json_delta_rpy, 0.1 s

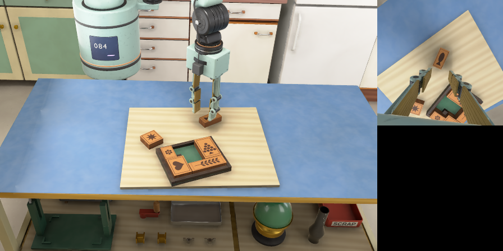R 614 429 97, 1 0 -100, 65 76 0, 58. Camera 1757 338 924, -79 3 -62, 1 100 3

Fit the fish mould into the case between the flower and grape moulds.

{"arm": {"position": {"x": -9.4, "y": 6.9, "z": -3.3}, "rotation": {"roll": 0.0, "pitch": 0.0, "yaw": -3.6}}}
